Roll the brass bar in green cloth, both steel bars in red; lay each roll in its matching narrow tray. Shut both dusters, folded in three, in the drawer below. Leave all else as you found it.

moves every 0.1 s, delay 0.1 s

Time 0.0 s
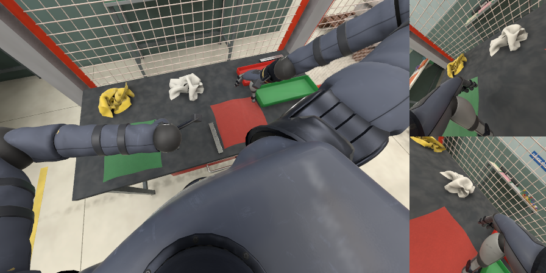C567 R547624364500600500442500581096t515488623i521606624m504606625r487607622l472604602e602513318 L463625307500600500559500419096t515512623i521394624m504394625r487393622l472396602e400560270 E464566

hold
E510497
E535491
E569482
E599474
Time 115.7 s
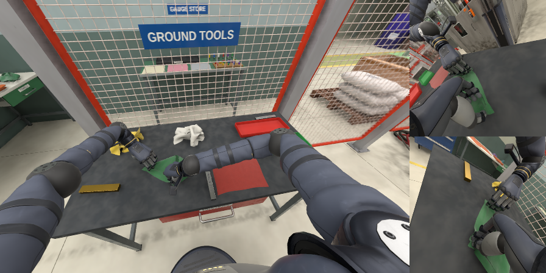C546 R463652325500600501410500544000t514541625i522551626m504549626r487547622l472549609e562581324 L424649345503600498413504549030t515476624i521431625m504431626r488430622l472428610e407577288 E485545

hold
L500501500
L500503500
L500504500
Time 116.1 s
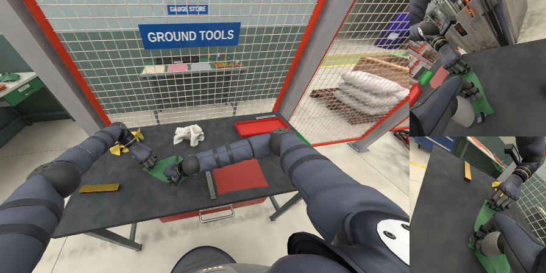C546 R463652325500600501410500544000t514541625i522551626m504549626r487547622l472549609e562581324 L424649345503600498413504548030t515476624i521431625m504431626r488430622l472428610e407577288 E485545

L500505500
L501505500
L501504500
L500504500
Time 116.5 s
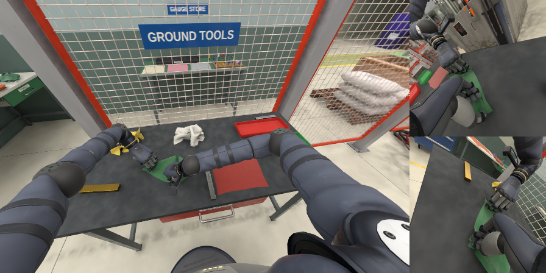C546 R463652325500600501410500544000t514541625i522551626m504549626r487547622l472549609e562581324 L424651345503600498413504548030t515476624i521431625m504431626r488430622l472428610e409578289 E485545

hold
L500502500
hold
hold
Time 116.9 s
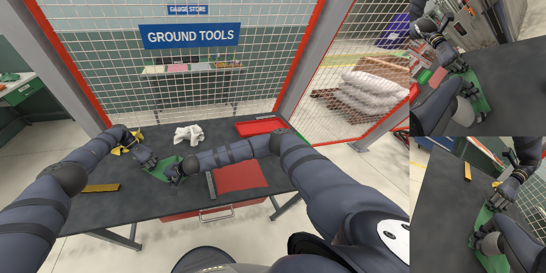C546 R463652325500600501410499544000t514541625i522551626m504549626r487547622l472549609e562581324 L424652345503600498413504548030t515475624i521431625m504431626r488430622l472428610e410578289 E485545

Lt500497501i500504500m500505500r500504500l500504500
Li500505500m500506500r500505500l500505500
L500502499t500496500i500505500m500506500r500505500l500505500
Lt500494500i500505500m500506500r500505500l500506500
Lt500493500i500505500m500506500r500505500l500506500
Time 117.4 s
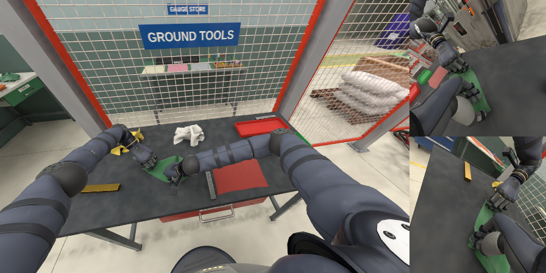C546 R463652325500600501410500544000t514541625i522551626m504549626r487547622l472549609e562581324 L424652345503600499413503548023t515474625i521436625m504437626r488435622l472433610e410578289 E485545

Li500505500m500506500r500505500l501506500
Lt500493500i500506500m500506500r500505500l501506500
Lt500492499i500506500m500506499r500505500l500506500
Lt500491499i500506500m500506499r500505500l500506500
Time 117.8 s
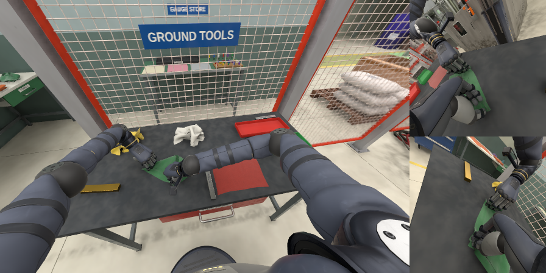C546 R463652325500600501410500544000t514541625i522551626m504549626r487547622l472549609e562581324 L424651345503600499413503548011t515469625i521442626m504444626r488441622l473440610e410578289 E485545

Lt500491499i500506500m500506500r500505500l500506500
Li500506499m500505500r500505500l500506499
Lt500494500i500507499m500505500r500505500l500506499
Lt500493500r500505500
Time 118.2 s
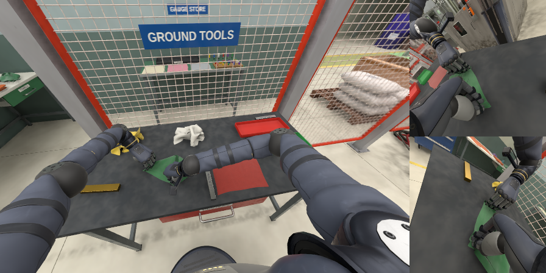C546 R463652325500600501410500544000t514541625i522551626m504549626r487547622l472549609e562581324 L424652345503600499413503549000t515462625i521448626m504450626r488447622l472448609e410578289 E485545

Lt500492499r500505500
Lt500490497i499506498m500503499
Lt502477490i498513495m501507497
Lt504465482i497520491m501510494
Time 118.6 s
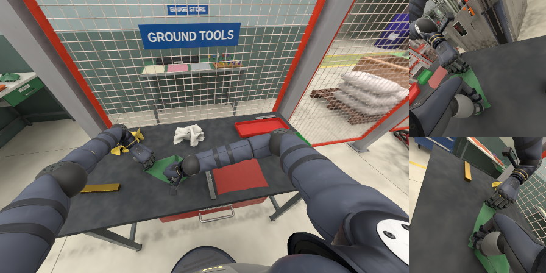C546 R463652325500600501410500544000t514541625i522551626m504549626r487547622l472549609e562581324 L424651345503600499413503548000t515461626i522448626m504452626r488452622l472451609e410578289 E485545

Lt505462480i497522490m502510494
hold
hold
Li496523489
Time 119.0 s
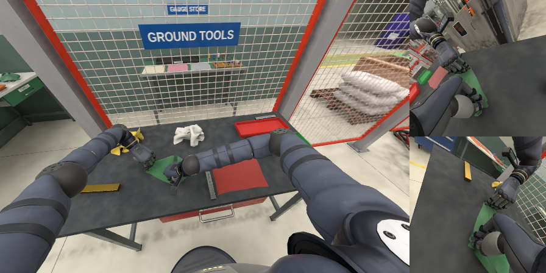C546 R462652325500600501410499544000t514541625i522551626m504549626r487547622l472549609e562581324 L424652345503600498413504549000t515456624i523448626m503456623r488453622l472451609e410578289 E485545

hold
hold
Lt505466482
hold
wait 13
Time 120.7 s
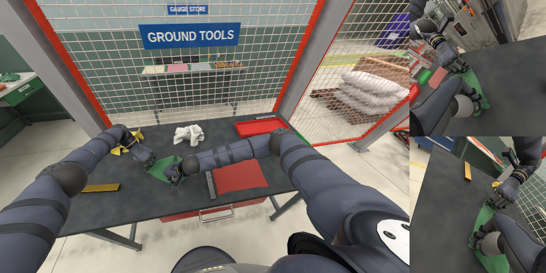C546 R463652325500600501410500544000t514541625i522551626m504549626r487547622l472549609e562581324 L424652345503600498413504549000t514454624i522446627m503456624r488453622l472451609e410578289 E485545

hold
hold
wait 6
R500499500 L500500500
R500496500 L500498500
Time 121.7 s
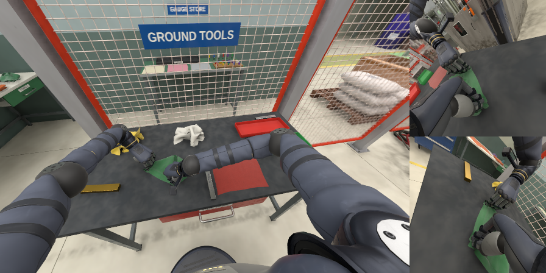C546 R463651325500600501410500544000t514541625i522551626m504549626r487547622l472549609e562581324 L424652345503600498413504549000t514453624i522446627m503455624r488453622l472451609e410578289 E485545

R499494500 L500495499
R499492500500499500500 L500492499
R500490500 L500490499
R501489501500499500500 L500489499500499500500
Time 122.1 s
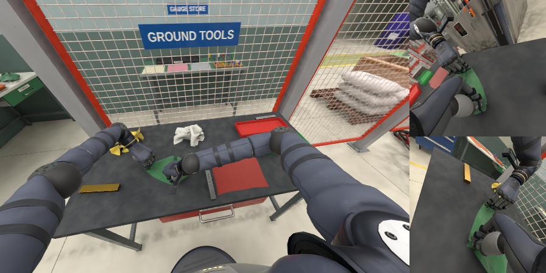C546 R462649325500600501410500543000t514541625i522551626m504549626r487547622l472549609e562579325 L424649345503600498413504548000t514452623i522446627m503455624r488453622l472451609e407577288 E485545

R501489501500497500500 L500488499501497501500e484490496
R501488502500496500500 L500487498501496501500e481489494
R503486503500495500500 L500486497500495501500
R504485504499495500500 L500485497501495501500
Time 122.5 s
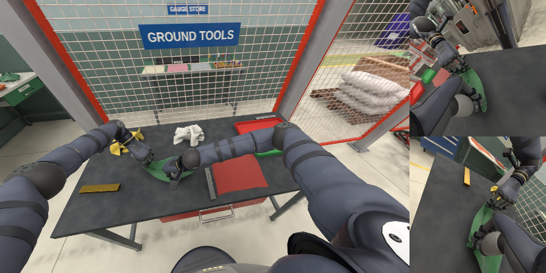C546 R463642326500600501407500538000t514541625i522551626m504549626r487547622l472549609e564574326 L424643344502600499410502543000t514452623i522446627m503455624r488453622l472451609e399573285 E485545

R504487505500496500500 L500487497501496501500
R503490503500497500500 L500490497500497501500
hold
R500498501
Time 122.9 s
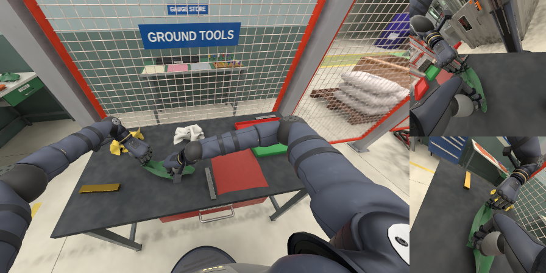C546 R464638328500600500406500534000t514541625i522551626m504549626r487547622l472549609e565570327 L424638343500600500408500539000t514452623i522446627m503455624r488453622l472451609e394570282 E485545

L500500500
R500500500
hold
R501499500 L500499500500499500500
R503492505501498502500 L500492501500496498500
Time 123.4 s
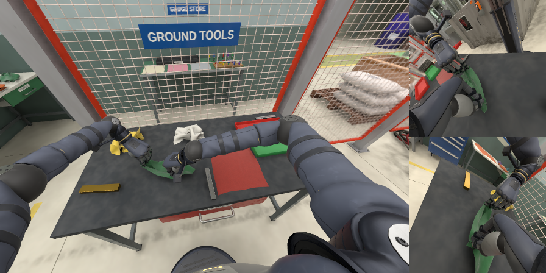C546 R464638328500600500406500534000t514541625i522551626m504549626r487547622l472549609e565570327 L424638343500600500408500539000t514452623i522446627m503455624r488453622l472451609e394570282 E485545

R505484511501497504500 L500483502500492496500
R507477515501496505500e513480501 L501476503499488495500
R508473517501495505500e516478500 L501473504499486494500
R508472518502494505500e515480499 L500471505499485494500
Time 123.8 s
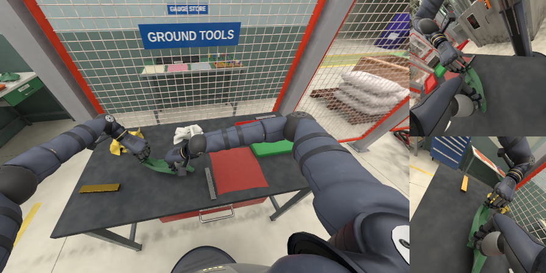C546 R467630333494600502404493529000t514541625i522550626m504549626r487547622l472549609e572562327 L424630344506600499404506526000t514452623i522446627m503455624r488453622l472451609e389568278 E485545

R507472519502494506500 L500471505499485494500e486489490
R506472520501494506500 L501472505499486494500
R505472520501495506500 L500471506499486494500
R504473520501496505500 L500472506499486494500
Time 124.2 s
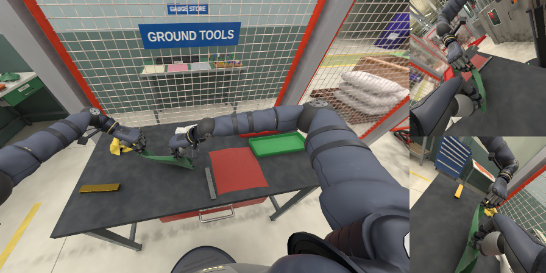C546 R469617342485599503403484520000t514541625i522550626m504549626r487547622l472549609e578555326 L425617347515599500401515504000t514451623i522446627m503455624r488453622l472451609e383564274 E485545

R503472520501496505500 L500472506501487494500
R503472520500496505500 L500472506501488495500
R503472521500496505500 L500471507501488495500t506471483e491489491
R502472521501496505500 L500471508502489495500
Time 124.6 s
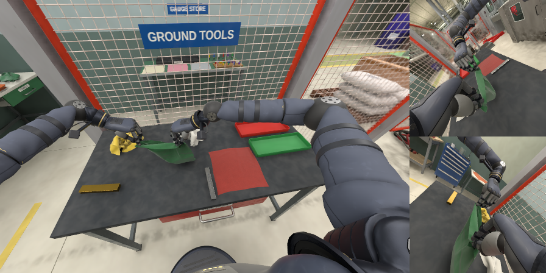C546 R470606350478597503404478514000t514541625i522550626m504549626r487547622l472549609e580554325 L425606349522597504404522486000t514451623i522446627m503455624r488453622l472451609e380561270 E485545

R502472521501496505500 L499473508501489495500
R501472522501496505500 L499473508501488495500
R500473522501496505500 L500473509501488495500
R500478517500496504500 L500477508501490496500
